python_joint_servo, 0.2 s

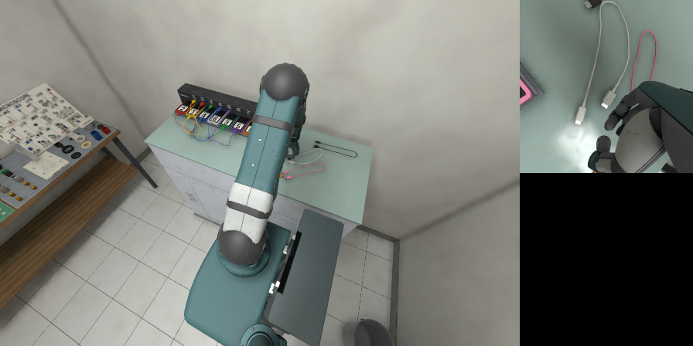R joints 87 42 101 40 83, 124 -496 61, 59 15 -79, -79 -12 -61, 4, tips 18 33 104, 19 59 104, 6 44 72. Torso joints 863. Base. Head -66 55. Camera -31 107 784, 23 -52 -82, -91 -41 0
arm.servo_j([1.512, 0.728, 1.760, 0.699, 1.446])
arm.gripper.move(0.004)
arm.move_thumb(0.018, 0.033, 0.104)
arm.move_index(0.019, 0.059, 0.104)
arm.move_middle(0.006, 0.044, 0.072)
torso.move(0.863)
base.move(0.000, 0.000, 0.000)
head.move(-1.151, 0.959)

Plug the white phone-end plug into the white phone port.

arm.servo_j([1.502, 0.814, 1.597, 0.946, 1.691])
arm.gripper.move(0.012)
arm.move_thumb(0.017, 0.028, 0.106)
arm.move_index(0.017, 0.066, 0.108)
arm.move_middle(0.006, 0.043, 0.074)
